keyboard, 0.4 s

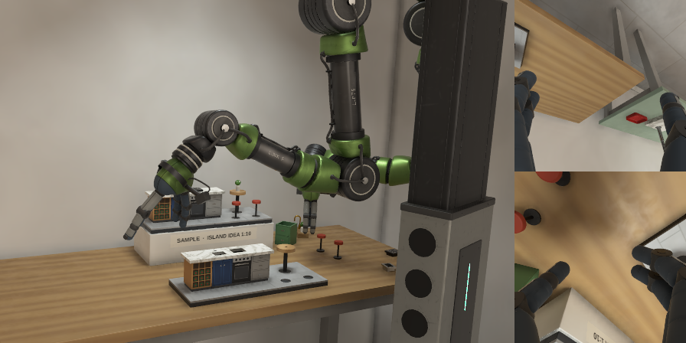R 186 461 1735, 0 100 -1, -8 -1 -100, 66, tips 0 -42 145, 12 41 146, -12 41 147. L -194 307 1106, -35 91 22, -54 0 -84, 126, tips 0 75 145, 12 -74 147, -12 -74 147. Base. Camera 580, 1 17 99, 100 -4 0

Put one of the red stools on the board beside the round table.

R> d36 f6 w70 q6
